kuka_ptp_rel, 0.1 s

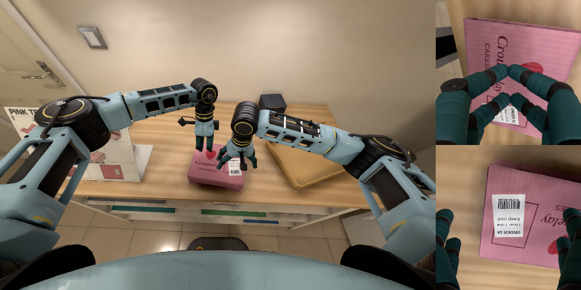R joints 65 32 -77 111 70 -97 -16, 403 -69 121, 0 0 -100, -3 100 0, 112, tips 19 -66 131, 19 66 131, -19 66 131, -19 -66 131. L joints 84 17 -95 77 -82 91 55, 461 48 127, -25 2 -97, 96 -8 -25, 0, tips 18 7 130, 19 -7 130, -19 -5 130, -19 10 130. Torso joints 786. Base. Head 0 54. Camera 127 0 616, 58 0 -82, 0 -100 0

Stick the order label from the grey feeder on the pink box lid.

R: PTP_REL {A1 0.28, A2 0.79, A3 -0.94, A4 2.38, A5 -1.94, A6 0.62, A7 -2.37}
R: GRIP(91.4)
R: SET_thumb({thumb_x 0.0, thumb_y 1.1, thumb_z -0.2})
L: PTP_REL {A1 -0.03, A2 -0.58, A3 -0.07, A4 -1.18, A5 -0.23, A6 -0.06, A7 -0.89}
L: GRIP(42.8)
L: SET_thumb({thumb_x 0.0, thumb_y 15.8, thumb_z 1.1})
L: SET_index({index_x 0.0, index_y -19.2, index_z 0.6})
L: SET_middle({middle_x 0.0, middle_y -18.7, middle_z 0.6})
L: SET_ring({ring_x 0.0, ring_y 17.1, ring_z 0.7})
